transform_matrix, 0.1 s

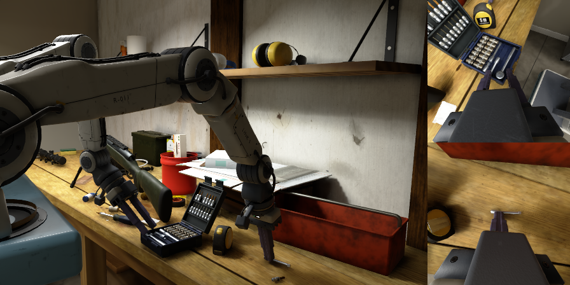R 875 -39 20, 29 6 -95, 20 -98 0, 0. L 680 236 48, 38 -57 -73, -83 -55 -1, 35. Camera 260 -639 426, 59 80 -15, 81 -59 1
right matrix: 0.935 0.200 0.294 0.875 0.190 -0.980 0.062 -0.039 0.300 -0.002 -0.954 0.020; gripper: 0.000
left matrix: 0.401 -0.832 0.382 0.680 -0.610 -0.554 -0.566 0.236 0.683 -0.006 -0.730 0.048; gripper: 0.035

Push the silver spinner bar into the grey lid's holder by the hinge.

right matrix: 0.937 0.201 0.285 0.871 0.191 -0.980 0.060 -0.038 0.291 -0.002 -0.957 0.014; gripper: 0.001
left matrix: 0.409 -0.836 0.365 0.677 -0.627 -0.548 -0.554 0.236 0.663 -0.002 -0.748 0.037
